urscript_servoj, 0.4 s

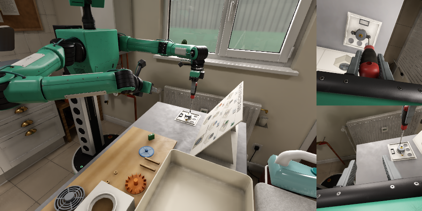R joints 71 71 -74 111 -44 50 -64, 539 -219 234, 11 88 -46, 99 -12 0, 56. L joints 88 3 -82 52 -97 95 -136, 733 -8 180, -1 1 -100, 7 100 0, 33. Torso joints 665. Base. Camera 810 -886 525, -28 84 -47, 94 33 3
servoj([1.2328, 1.2331, -1.2839, 1.9407, -0.7630, 0.8714, -1.1134]) # right
rq_move(124) # right
servoj([1.5291, 0.0592, -1.4248, 0.9067, -1.6880, 1.6664, -2.3688]) # left
rq_move(179) # left
set_torso([0.665])
set_base([0.000, 0.000, 0.0000])

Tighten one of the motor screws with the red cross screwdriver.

servoj([1.2327, 1.2327, -1.2838, 1.9394, -0.7624, 0.8722, -1.1139]) # right
servoj([1.5339, 0.0624, -1.4393, 0.9115, -1.6782, 1.6482, -2.7860]) # left
rq_move(255) # left
set_base([0.000, 0.000, 0.0001])
